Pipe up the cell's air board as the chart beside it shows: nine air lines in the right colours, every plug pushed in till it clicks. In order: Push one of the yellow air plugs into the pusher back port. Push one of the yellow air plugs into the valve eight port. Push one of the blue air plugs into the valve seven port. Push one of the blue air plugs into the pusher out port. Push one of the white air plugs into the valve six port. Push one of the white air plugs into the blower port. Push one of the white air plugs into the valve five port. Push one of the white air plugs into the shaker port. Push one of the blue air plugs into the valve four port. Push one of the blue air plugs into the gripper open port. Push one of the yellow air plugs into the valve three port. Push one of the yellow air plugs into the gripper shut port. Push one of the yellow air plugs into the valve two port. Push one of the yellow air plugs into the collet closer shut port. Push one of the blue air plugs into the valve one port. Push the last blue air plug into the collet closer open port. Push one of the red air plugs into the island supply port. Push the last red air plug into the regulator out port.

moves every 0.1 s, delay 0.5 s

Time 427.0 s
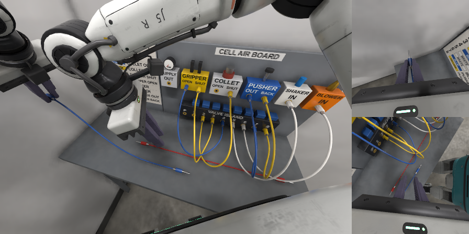C547 R490582299532595506510502401025e540495300 L399563328456585530547493588014e385501247 E487547

R514533502499508492500 L503500499500500501500
R514530503499506493500 L505500499
R511522503500504495500 L504499499501500501500
R507514502500502497500
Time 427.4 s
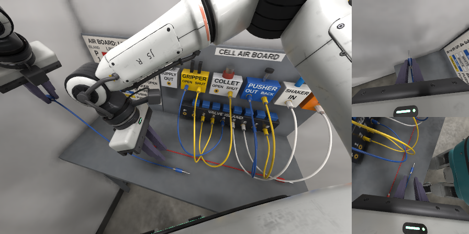C547 R491595293539592496490499400025e534502302 L398564329457586529547493588014e385502247 E487547

R503506500 L500500499
hold
R500500501500500500500
hold
